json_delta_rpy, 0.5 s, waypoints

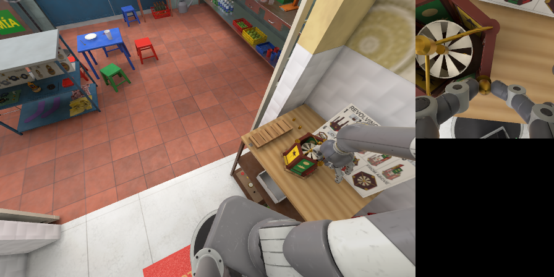R 526 -188 212, 21 -18 -96, -51 -86 5, 13, tips 0 -19 176, 30 94 177, 0 17 178, -30 93 177. Base. Camera 23 184 925, 47 22 -86, 41 -91 -1

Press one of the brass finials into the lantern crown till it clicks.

{"arm": {"position": {"x": 0.1, "y": -0.6, "z": -3.7}, "rotation": {"roll": -0.1, "pitch": -0.1, "yaw": 0.0}, "grip": 0.00, "thumb": {"thumb_x": 0.0, "thumb_y": 9.7, "thumb_z": -3.5}, "index": {"index_x": 0.0, "index_y": 0.3, "index_z": 0.2}, "middle": {"middle_x": 0.0, "middle_y": -15.3, "middle_z": -5.5}, "ring": {"ring_x": 0.0, "ring_y": 0.3, "ring_z": -0.2}}, "base": {"forward": 0.0, "left": -0.1, "turn_left": 0.0}}
